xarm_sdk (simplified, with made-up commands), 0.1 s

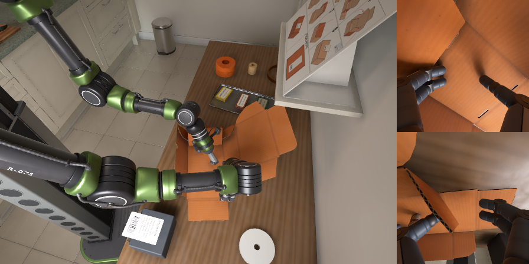R 579 -133 34, -23 1 -97, -9 -100 1, 54, tips 0 -36 133, 12 35 134, -12 35 134. L 536 18 12, 10 7 -99, 49 -87 -1, 57, tips 0 38 136, 12 -37 138, -12 -36 137. Base. Camera 489 -457 812, 2 60 -80, 99 -9 -4
right.set_servo_cartesian([579.1, -132.5, 34.4, 179.6, 13.4, -5.1])
right.set_gripper_position(363)
right.move_thumb(0.0, -36.1, 132.7)
right.move_index(11.5, 34.9, 134.0)
right.move_middle(-11.5, 34.9, 133.6)
left.set_servo_cartesian([536.1, 17.7, 11.5, -179.2, -6.8, 29.5])
left.set_gripper_position(386)
left.move_thumb(0.0, 37.8, 136.2)
left.move_index(11.5, -37.3, 138.1)
left.move_middle(-11.5, -36.0, 137.3)
base.move(0.0, 0.0, 0.0)

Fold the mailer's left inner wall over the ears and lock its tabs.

right.set_servo_cartesian([581.6, -110.8, 36.7, 179.3, 15.6, -6.7])
right.set_gripper_position(385)
right.move_thumb(0.0, -38.1, 136.7)
right.move_index(11.5, 36.9, 138.0)
right.move_middle(-11.5, 36.9, 137.6)
left.set_servo_cartesian([532.0, 18.1, 6.8, -178.7, -6.5, 29.2])
left.set_gripper_position(427)
left.move_thumb(0.0, 41.8, 140.2)
left.move_index(11.5, -40.3, 141.1)
left.move_middle(-11.5, -40.0, 141.3)
base.move(-0.1, -0.1, 0.0)
